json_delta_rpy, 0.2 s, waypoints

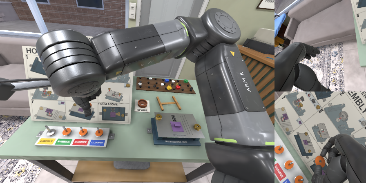R 418 -24 146, 0 -1 -100, 100 -4 0, 12, tips 18 28 106, 17 65 108, 7 44 66, -10 41 59, -22 41 53. L 419 371 312, 0 0 -100, -100 0 0, 96, tips 15 12 123, 21 -106 124, 4 -106 125, -13 -107 122, -28 -104 102. Base. Head -29 32. Camera 153 -41 415, 65 -41 -64, -48 -88 8

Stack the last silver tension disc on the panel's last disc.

{"right": {"position": {"x": 21.5, "y": 57.5, "z": -25.1}, "rotation": {"roll": 0.5, "pitch": -0.3, "yaw": 0.1}, "grip": 0.10, "thumb": {"thumb_x": -0.5, "thumb_y": 1.4, "thumb_z": -0.6}, "index": {"index_x": 0.9, "index_y": -2.9, "index_z": -1.3}, "middle": {"middle_x": 0.0, "middle_y": 0.0, "middle_z": -0.1}, "ring": {"ring_x": -0.1, "ring_y": 0.1, "ring_z": -0.1}, "little": {"little_x": 0.2, "little_y": 0.0, "little_z": -0.1}}, "left": {"position": {"x": -0.3, "y": -0.2, "z": -0.3}}, "head": {"pan": 0.1, "tilt": 0.0}}
